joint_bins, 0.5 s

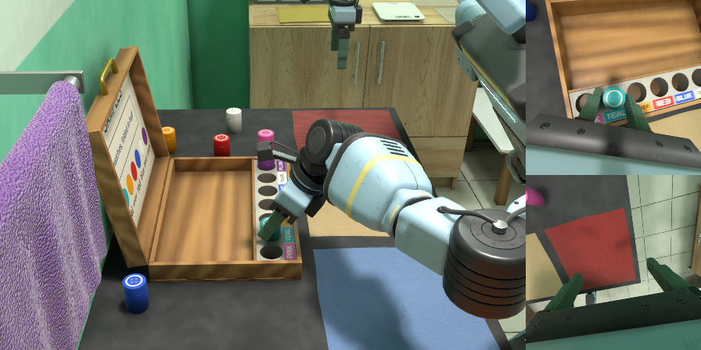R joints 22 118 22 119 118 -83 35, 412 -384 173, 0 0 -100, 0 -100 0, 110. L joints 121 41 -88 110 -113 70 -132, 588 133 59, 45 -20 -87, -41 -91 0, 40. Torso joints 292. Base. Camera 623 975 680, -2 -85 -53, -100 2 0

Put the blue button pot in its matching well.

128 128 128 128 128 128 128 255 132 129 131 131 132 132 128 113 128 128 128 128
